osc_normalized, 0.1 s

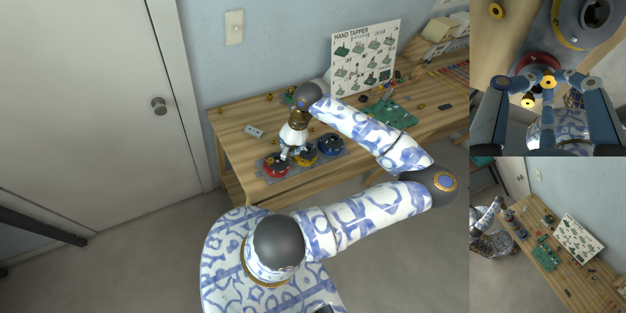R 334 -215 87, 0 0 -100, -100 -9 0, 18, tips 0 -16 146, 15 10 146, -15 9 147. Base. Head -22 55. Camera 7 124 676, 53 -21 -82, -37 -93 0

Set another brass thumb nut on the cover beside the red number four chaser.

[0.008, 0.004, -0.006, 0.000, 0.000, 0.000, 0.96, 0.000, 0.000, 0.000, 0.000, 0.000, 0.000, 0.000, 0.000, 0.000, 0.000, 0.000, 0.000, 0.000, 0.000]
